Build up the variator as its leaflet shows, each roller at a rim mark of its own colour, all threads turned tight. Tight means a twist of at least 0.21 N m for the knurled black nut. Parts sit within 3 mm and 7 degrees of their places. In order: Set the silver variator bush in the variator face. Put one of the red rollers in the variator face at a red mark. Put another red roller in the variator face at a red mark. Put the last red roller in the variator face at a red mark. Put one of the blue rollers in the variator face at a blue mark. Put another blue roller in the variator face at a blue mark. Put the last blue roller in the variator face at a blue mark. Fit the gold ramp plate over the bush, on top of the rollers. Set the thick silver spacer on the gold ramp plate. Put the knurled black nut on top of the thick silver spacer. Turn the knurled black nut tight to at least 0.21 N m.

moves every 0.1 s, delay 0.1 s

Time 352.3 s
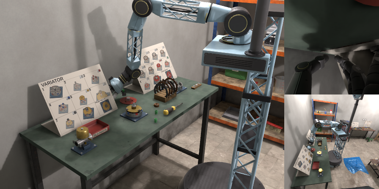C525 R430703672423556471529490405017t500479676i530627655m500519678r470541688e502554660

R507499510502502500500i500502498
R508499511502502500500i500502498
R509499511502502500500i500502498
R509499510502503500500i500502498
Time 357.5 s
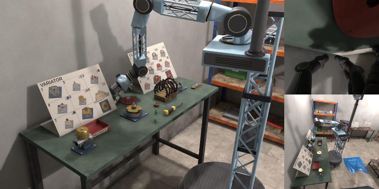C525 R441702685421559482519494402017t500479676i530629653m500519678r470541688e504551664

R508501505501501500500
R509500505
R509500503i500499501
R508501503i500498502
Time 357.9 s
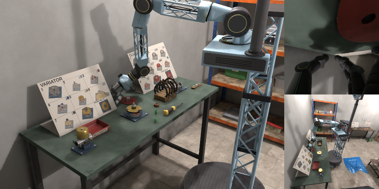C525 R445702687421559483518496402017t500479676i530631651m500519678r470541688e504551665

R508501503i500498503
R508501502i500497503
R508500501
R506500500i500499500
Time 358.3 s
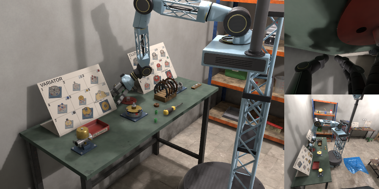C525 R448702688421559483518496402017t500479676i530628653m500519678r470541688e504551666

R504500501i500502498
R502500500i500502498
Ri500502498
Ri500502498
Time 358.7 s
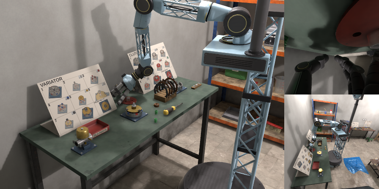C525 R450702688421559483518496402017t500479676i530625656m500519678r470541688e504551666

hold
Ri500502498
R500499500i500502498
R498496500i500502498
R495493500
R491492499
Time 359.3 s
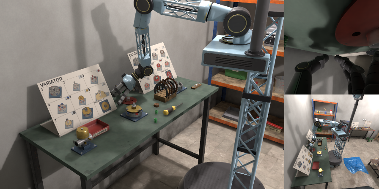C525 R450702688421559483518496402017t500479676i530625656m500519678r470541688e504551666

R487494497
R485497494
R486499491
R490501490
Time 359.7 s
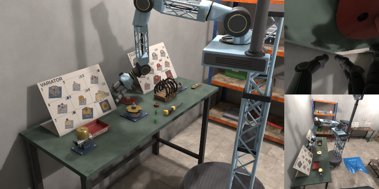C525 R445699687421559483518496402017t500479676i530626656m500519678r470541688e504549664

R493501490
R497502492
R500503494
R501504497
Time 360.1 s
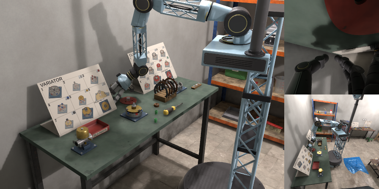C525 R442700683421559483518496402017t500479676i530626656m500519678r470541688e503549662

R501504499
R500503501i500502498
R500503501i500502498
Ri500502498
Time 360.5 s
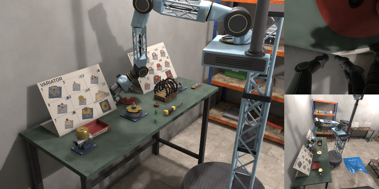C525 R442701682421559483518495402017t500479676i530626655m500519678r470541688e503550662

Ri500502498
Ri500502498
hold
hold
